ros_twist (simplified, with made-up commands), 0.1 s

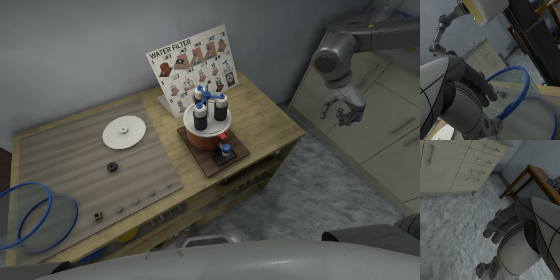R 490 -464 206, 0 0 -100, -51 -86 0, 42, tips 14 22 134, 26 79 135, 7 80 135, -11 44 71. L 307 609 164, -7 -39 -92, 16 90 -40, 28, tips 15 -29 134, 25 -73 135, 6 -73 135, -11 -73 131. Base. Head -6 56. Camera 126 -6 668, 56 -6 -83, -10 -100 0

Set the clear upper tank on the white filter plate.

right_twist: {linear: {x: 0.000, y: 0.000, z: 0.000}, angular: {x: 0.00, y: 0.00, z: 0.00}}
right_gripper: {position: 0.042}
right_thumb: {thumb_x: 0.000, thumb_y: 0.000, thumb_z: 0.000}
right_index: {index_x: 0.000, index_y: 0.000, index_z: 0.000}
right_middle: {middle_x: 0.000, middle_y: 0.000, middle_z: 0.000}
right_ring: {ring_x: 0.000, ring_y: 0.000, ring_z: 0.000}
left_twist: {linear: {x: 0.003, y: -0.005, z: -0.001}, angular: {x: 0.00, y: 0.00, z: 0.00}}
left_gripper: {position: 0.028}
left_thumb: {thumb_x: 0.000, thumb_y: 0.000, thumb_z: 0.000}
left_index: {index_x: 0.000, index_y: 0.000, index_z: 0.000}
left_middle: {middle_x: 0.000, middle_y: 0.000, middle_z: 0.000}
left_ring: {ring_x: 0.000, ring_y: 0.000, ring_z: 0.000}
cmd_vel: {linear: {x: 0.000, y: 0.000}, angular: {z: 0.00}}
head: {pan: 0.00, tilt: 0.00}
